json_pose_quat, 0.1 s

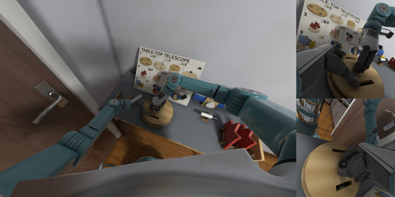R 444 -111 59, 0 0 -100, -33 94 0, 34, tips 16 22 125, 23 71 125, 6 71 125. L 466 -65 57, -38 -81 -45, -88 46 -8, 96, tips 17 8 123, 24 -106 124, 7 -106 125. Base. Camera 129 -9 654, 55 -7 -83, -13 -99 0
{"right": {"position": [0.444, -0.111, 0.059], "rotation": [0.001, -0.168, 0.986, 0.001], "gripper": 0.034, "thumb": [0.016, 0.022, 0.125], "index": [0.023, 0.071, 0.125], "middle": [0.006, 0.071, 0.125]}, "left": {"position": [0.466, -0.065, 0.057], "rotation": [0.430, 0.424, -0.738, 0.301], "gripper": 0.096, "thumb": [0.017, 0.008, 0.123], "index": [0.024, -0.106, 0.124], "middle": [0.007, -0.106, 0.125]}, "base": [0.000, 0.000, 0.000]}

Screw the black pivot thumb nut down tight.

{"right": {"position": [0.444, -0.110, 0.059], "rotation": [0.000, -0.387, 0.922, 0.000], "thumb": [0.015, 0.022, 0.125], "middle": [0.006, 0.071, 0.126]}, "left": {"position": [0.465, -0.064, 0.052], "rotation": [0.431, 0.427, -0.738, 0.295], "thumb": [0.016, 0.007, 0.123], "middle": [0.003, -0.106, 0.126]}}
